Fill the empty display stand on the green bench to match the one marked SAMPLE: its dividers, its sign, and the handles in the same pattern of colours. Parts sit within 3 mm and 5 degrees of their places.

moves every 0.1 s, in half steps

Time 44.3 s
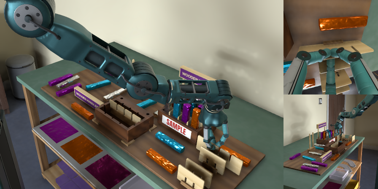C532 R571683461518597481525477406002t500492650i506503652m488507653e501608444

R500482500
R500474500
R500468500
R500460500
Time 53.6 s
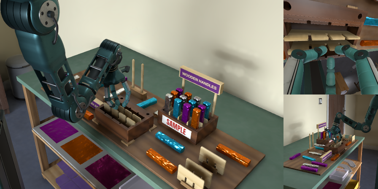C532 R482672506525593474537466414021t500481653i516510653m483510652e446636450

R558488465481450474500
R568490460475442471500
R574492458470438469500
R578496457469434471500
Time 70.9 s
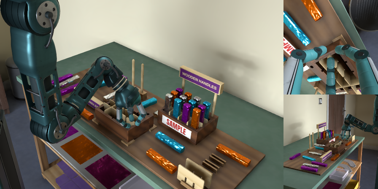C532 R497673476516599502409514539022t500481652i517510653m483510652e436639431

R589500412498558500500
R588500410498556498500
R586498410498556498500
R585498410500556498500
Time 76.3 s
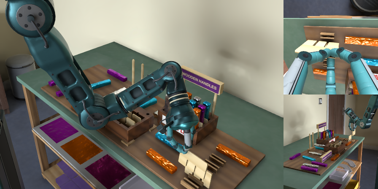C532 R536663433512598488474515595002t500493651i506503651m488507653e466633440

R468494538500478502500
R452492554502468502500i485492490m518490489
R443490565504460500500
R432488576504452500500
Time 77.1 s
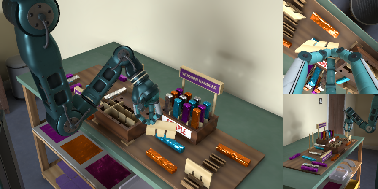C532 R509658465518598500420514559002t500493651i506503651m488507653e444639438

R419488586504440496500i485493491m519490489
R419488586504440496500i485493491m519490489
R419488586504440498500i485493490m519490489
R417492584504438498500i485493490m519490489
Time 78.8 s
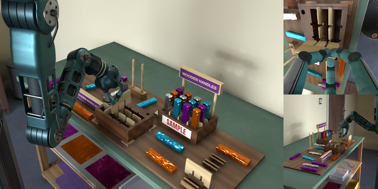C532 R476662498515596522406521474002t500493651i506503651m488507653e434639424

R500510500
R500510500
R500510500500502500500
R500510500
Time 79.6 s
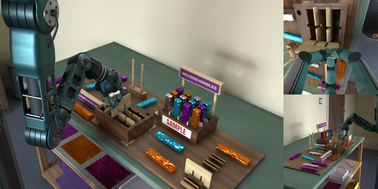C532 R476666498516596522406521474002t500493651i506503651m488507653e433639422

R498508496
R498508496
R500508498
R502508504498500504500
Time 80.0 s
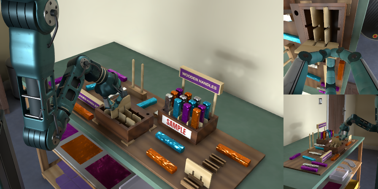C532 R476668497516596522406521474002t500493651i506503651m488507653e433638420

R505506506495500507500
R507506505493500507500
R505508506494500505500
R502510504496500502500
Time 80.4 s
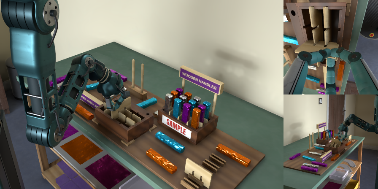C532 R477670498511598519405516474002t500493651i506503651m488507653e434639425

R500510500
R500510500
R500510498
R500510500
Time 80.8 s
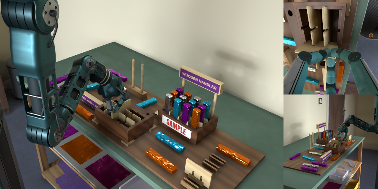C532 R477672498511598517405515473002t500493651i506503651m488507653e434639424

R500510500
R500510500
R500510500
R500510500
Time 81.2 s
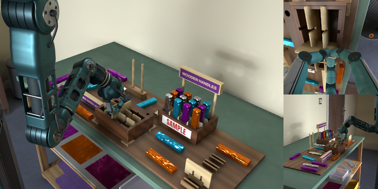C532 R477675499511598517405515474002t500493651i506503651m488507653e434639424

R500510500
R500510500
R500510500
R500510500
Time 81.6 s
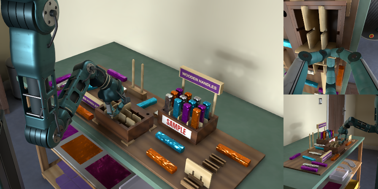C532 R477677499511598517405515474002t500493651i506503651m488507653e433639423

R500508500
R500508500
R500510500
R500510500
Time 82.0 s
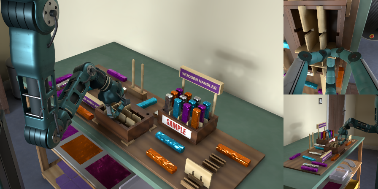C532 R477679499511598517405515474002t500493651i506503651m488507653e433639423

R500510500
hold
hold
hold
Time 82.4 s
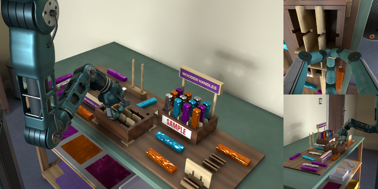C532 R477680499511598517405515474002t500493651i506503651m488507653e433639422

hold
R498500498t500508495i488493491m516491490
Rt500500498i497498496m508495495
Rt500492501i507504500m499501499
R498500498t500489502i510506502m496502500
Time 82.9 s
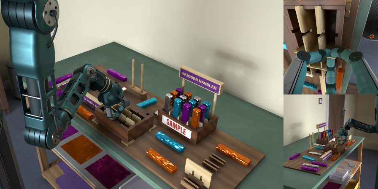C532 R477680498511598518405515474005t500490650i508504650m487507652e433639422

Rt500489502i511506502m496503500
R498498496t500494501i510506503
R498494496t500495502i510506503
R498492496t500496502
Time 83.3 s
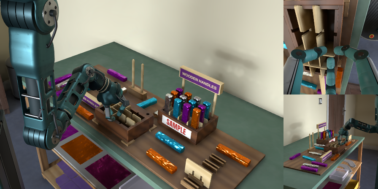C532 R476679498511598518405515474022t500481652i517510652m483510652e433639421

R498488496t500499501i506503502
R498480498t500501499i500500501
R498470500t500502499i496498499
R500468500
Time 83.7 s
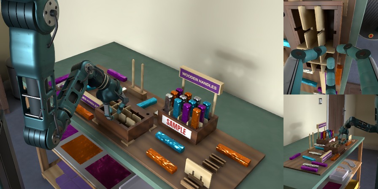C532 R476675497511598518405515474024t500481652i520511653m483510652e433639422

R500478500
hold
hold
hold
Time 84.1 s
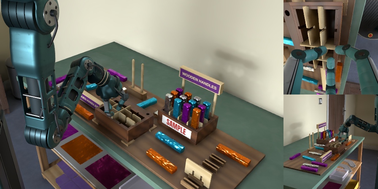C532 R476672497511598518405515474022t500481652i517510652m483510652e433639423

R521500486498514500500
R543500469496530500500
R563500455496544502500
R576498443496552502500
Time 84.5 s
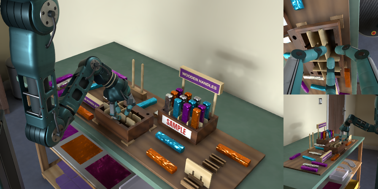C532 R486672490513598512401513497022t500481652i517510652m483510652e433639425

R587498434494560501500
R596498427494566501500
R598500423494568503500
R600500420496568500500
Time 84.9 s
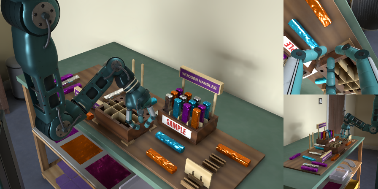C532 R506672473514599503411512544022t500481652i517510652m483510652e438639433

R600500420496566500500
R600500418496564500500
R598498419496562498500
R594498419498560498500
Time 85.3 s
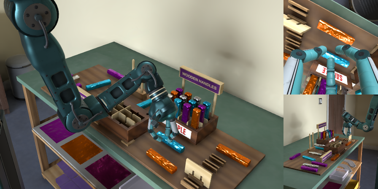C532 R527672455513599494440512579022t500481652i517510652m483510652e452637441

R586498426498556498500
R575500433496548496500
R560498447496538496500
R544498461496528496500
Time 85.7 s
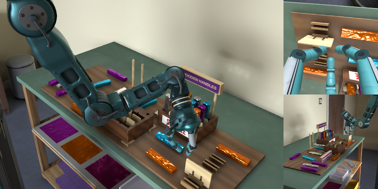C532 R542672442512599489470514594022t500481652i517510652m483510652e468632443

R526498477498516498500
hold
hold
hold
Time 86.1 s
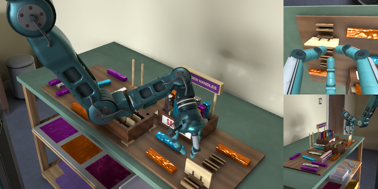C532 R544672440511599488474515595022t500481652i517510652m483510652e472631443

hold
hold
hold
R500502502
hold
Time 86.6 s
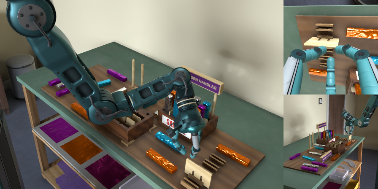C532 R544672440511599488474515595022t500481652i517510652m483510652e471631443

hold
hold
R498516498500500498500t500498500i501501500m499501500
R498530498
R498536498t500498500
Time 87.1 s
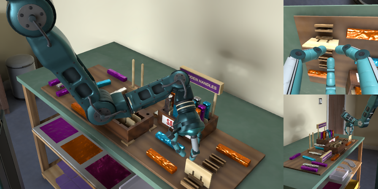C532 R544675440512598487474515595023t500480652i517510652m483510652e470631443

R500534500
R500530500500502500500
R500524500
R500512500
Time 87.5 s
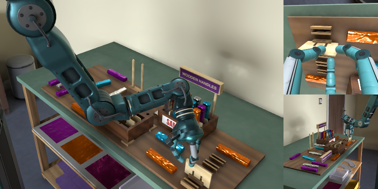C532 R544682440512598487475515596025t500479652i518510652m482510653e470631443

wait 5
R500500498
hold
hold
hold
Rt500505500i496498500m504497500
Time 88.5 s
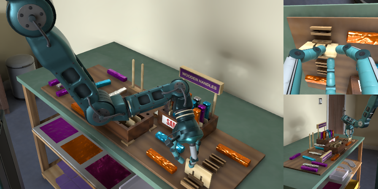C532 R544682440512598487475515596025t500479652i518510652m482510653e470632443

hold
Rt500505500i496498500m505497500
Rt500505500i496497500m505497500
Rt500505500i496497500m505497500
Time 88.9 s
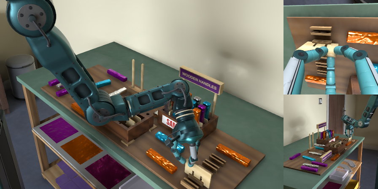C532 R544682440512598487475515596014t500485652i514508653m487507653e470632443

Rt500505500i496497500m505497500
Rt500501500i499499500m502499499
Rt500504497i494496496m508495495
Rt500509495i488493492m514492491
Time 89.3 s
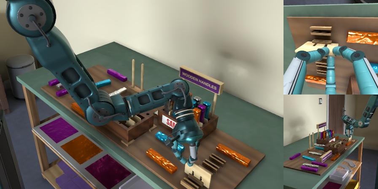C532 R544682440512598487475515596009t500488653i512507653m489507653e470632443

Rt500512493i484491489m518490488
Rt500510495i486492492
Rt500507496i490495494
R500494500t500506497i491495495
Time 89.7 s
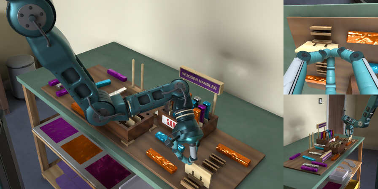C532 R544682440512598487475515596002t500492650i507504650m489506653e470632443

R500486500i491496495
R500478500i490496495
R500470500i490496495
R500464500i490496495
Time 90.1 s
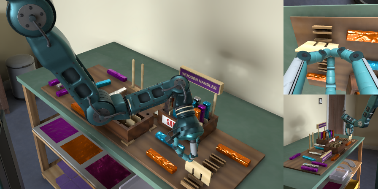C532 R544678440512598487475515596002t500492650i507504650m489506653e470631443

R500458500t500507496i489494493m517490489
R500454500
R500452500
R500454500
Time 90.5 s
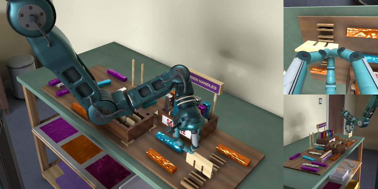C532 R544669440512598487475515596002t500492650i507504650m489506653e471631443

R500460500
R500474500
R500488500
hold
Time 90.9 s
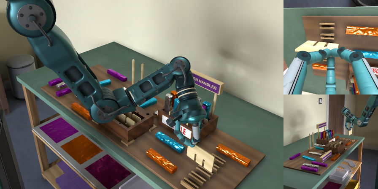C532 R544662440512598487475515596002t500492650i507504650m489506653e473630444

hold
hold
R482498516502488500500
R462494534502474500500
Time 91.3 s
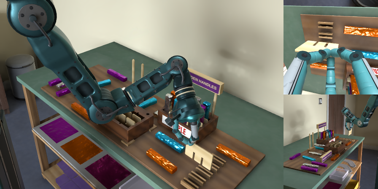C532 R542662441513599488472515595002t500492650i507504650m489506653e471631444

R443490551502460502500
R430486562502452502500
R419486569502444502500
R412486574500438500500
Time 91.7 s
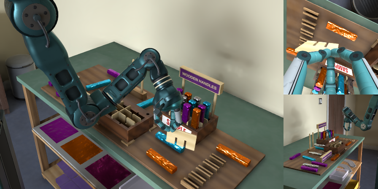C532 R526659456515599495436514576002t500492650i507504650m489506653e458636443

R408486579500434498500
R406486579500434496500
R404486579500430496500
R404488577499428494500
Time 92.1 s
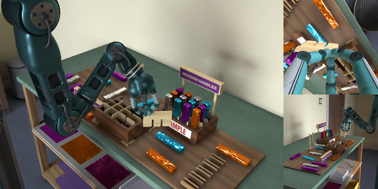C532 R505656474520598503408518534002t500492650i507504650m489506653e443639438

R406490575501428494500
R411494568501430494500
R426502557501434494500
R444510542501442494500
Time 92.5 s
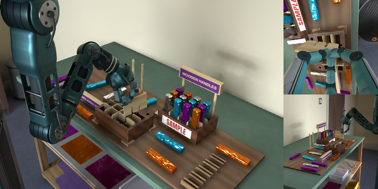C532 R488655487522597512404523485002t500492650i507504650m489506653e435639429

R465528526502460496500
R483540512502480500500
R494530505502492502500
hold
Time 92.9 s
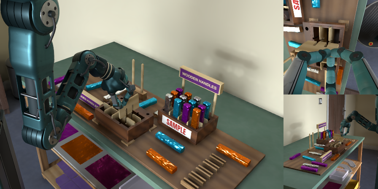C532 R484661490520597516407524472002t500492650i507504650m489506653e432639422

R500502500502500500500
hold
hold
hold
R500500502
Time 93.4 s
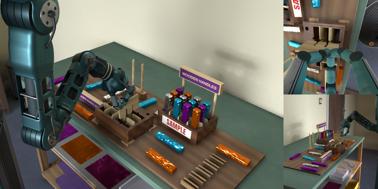C532 R484661490521596517407525472002t500492650i507504650m489506653e432639421

R502502502498500500500
R502506502
R500510500
R498512498
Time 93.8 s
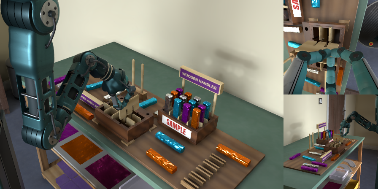C532 R484662490520597516407524472002t500492650i507504650m489506653e432639422

R500510498
R500510500
R500510500
R500512500
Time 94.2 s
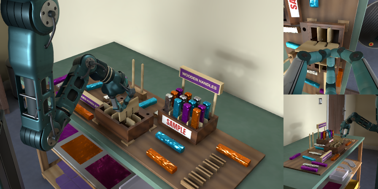C532 R484665490520597516407524472002t500492650i507504650m489506653e431638420

R500510500
R498508498
R498506496
R498508496
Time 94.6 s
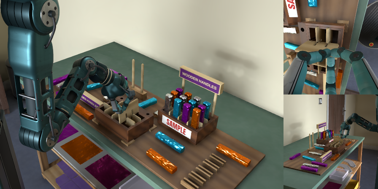C532 R484667490521597516407524472002t500492650i507504650m489506653e431638419

R500510500
R502508504496500504500
R505506506495500507500
R507506507495500507500
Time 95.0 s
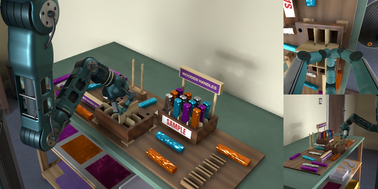C532 R484668490518597514407521471002t500492650i507504650m489506653e431638421

R505508506494500505500
R502510502496500502500
R500510500
R500510500
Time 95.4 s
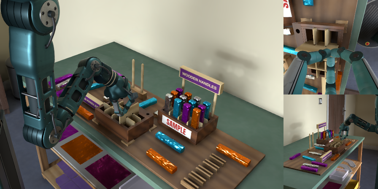C532 R485671491516598511406518471002t500492650i507504650m489506653e432639423

R500510500
R500510500
R500510500
R500510500
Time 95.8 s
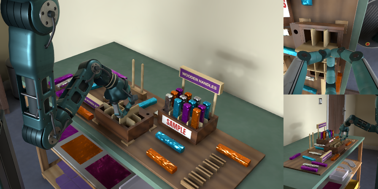C532 R485673491516598511406518471002t500492650i507504650m489506653e432639422

R500510500
R500510498
R500510500
R500510500
